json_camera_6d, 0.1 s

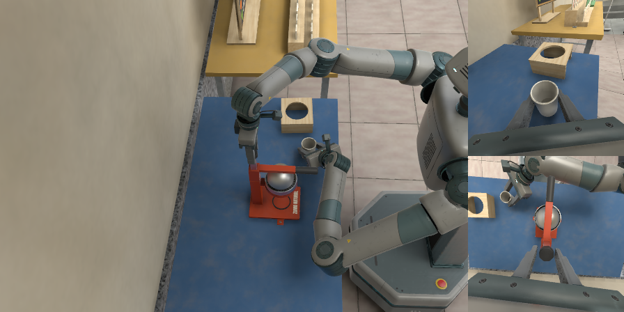R 61 -7 1506, 10 56 83, -18 83 -54, 45. L 295 -34 1845, -25 -24 94, 91 -39 14, 56. Base. Camera 1581, -10 -55 -83
{"right": {"position": [0.061, -0.007, 1.506], "rotation": [0.980, 0.092, -0.179, -0.175, 0.826, -0.535], "gripper": 0.045}, "left": {"position": [0.295, -0.034, 1.845], "rotation": [-0.330, -0.890, -0.315, 0.910, -0.389, 0.144], "gripper": 0.056}, "base": [0.000, 0.000, 0.000]}

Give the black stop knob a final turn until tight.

{"right": {"position": [0.061, -0.007, 1.505], "rotation": [0.982, 0.082, -0.173, -0.163, 0.828, -0.537], "gripper": 0.031}, "left": {"position": [0.295, -0.034, 1.845], "rotation": [-0.329, -0.890, -0.314, 0.911, -0.387, 0.142], "gripper": 0.053}, "base": [0.000, 0.000, 0.000]}
